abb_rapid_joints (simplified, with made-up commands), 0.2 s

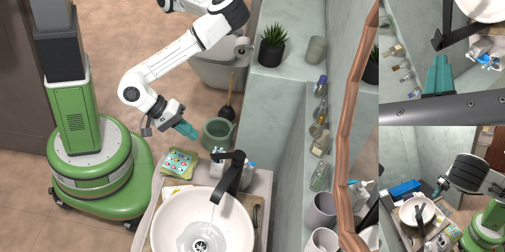R joints 69 113 116 116 102 106 -65, 297 -527 1067, 72 -34 -60, -55 26 -80, 0. Torso joints 420. Camera 100 -1287 1961, 16 66 -74, 98 -19 4
MoveAbsJ [68.8,113.0,116.0,116.1,101.6,105.5,-64.9], v10, fine, tool0;
g_MoveTo 0.0;
Set_torso [419.7];

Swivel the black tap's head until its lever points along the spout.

MoveAbsJ [68.8,113.0,116.3,116.4,102.1,105.5,-65.1], v10, fine, tool0;
g_MoveTo 0.2;
